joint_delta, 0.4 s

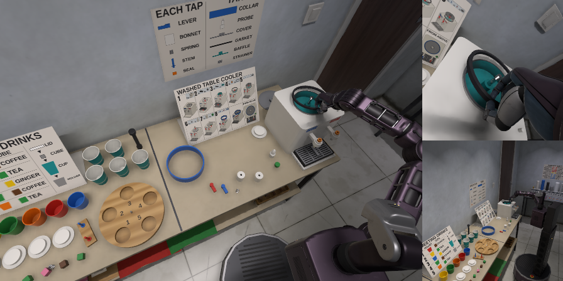R joints 120 47 -111 88 81 -64 49, 605 -231 254, 5 0 -100, 99 -10 5, 0, tips 14 28 90, 16 44 92, 6 38 53, -8 35 47, -18 35 42. Torso joints 552. Base. Camera 70 348 988, 52 -11 -85, -17 -98 2

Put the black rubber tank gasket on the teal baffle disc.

R489511495527474511523499t502509496i502492495m500500501r500500500l500500500 B500500500
